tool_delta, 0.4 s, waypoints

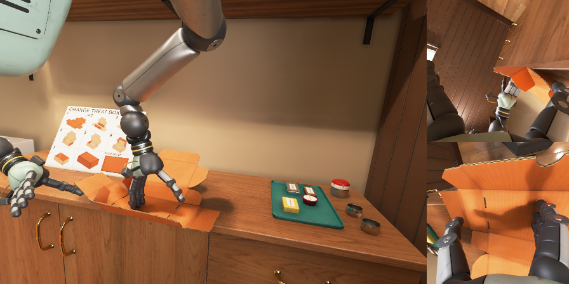R -147 312 603, 30 95 -7, -92 31 25, 126, tips 0 -74 145, 23 74 146, 0 73 146, -23 73 147. L -388 292 536, 85 49 -19, 4 31 95, 126, tips 0 102 125, 23 -103 128, 0 -103 128, -23 -103 128. Base. Camera 354, 1 21 98, 100 -6 0

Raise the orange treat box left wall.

R501500505503500499500t500499500i500499500m500499501r500500499 L426478523500500501500t500501499m500500500 B500500500
